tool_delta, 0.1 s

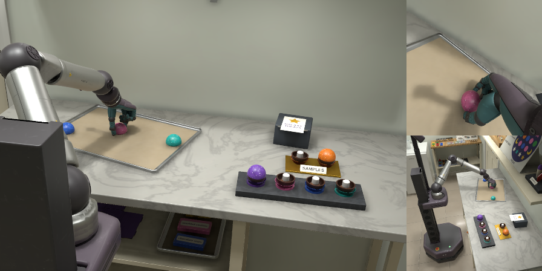R -264 742 1532, 0 100 0, 44 0 90, 34, tips 15 11 125, 15 77 126, 6 43 74, -10 40 66, -22 39 60. Base. Camera 763, 2 45 90, 100 -4 0

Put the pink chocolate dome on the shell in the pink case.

R499500499500500500483t500513499i501488498m500500497r500500497l501500498 B500500500
